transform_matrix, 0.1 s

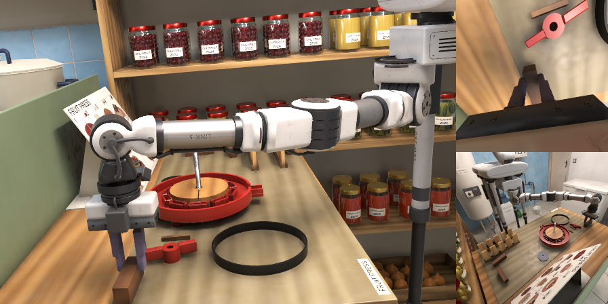R 849 355 52, 0 0 -100, -100 6 0, 25. Base. Camera 669 1052 432, 0 -96 -27, -100 2 -8
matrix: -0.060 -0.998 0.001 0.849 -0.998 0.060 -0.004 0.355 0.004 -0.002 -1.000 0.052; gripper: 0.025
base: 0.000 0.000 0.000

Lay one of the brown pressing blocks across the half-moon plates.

matrix: 0.018 -1.000 0.002 0.843 -1.000 -0.018 -0.004 0.341 0.004 -0.002 -1.000 0.085; gripper: 0.000
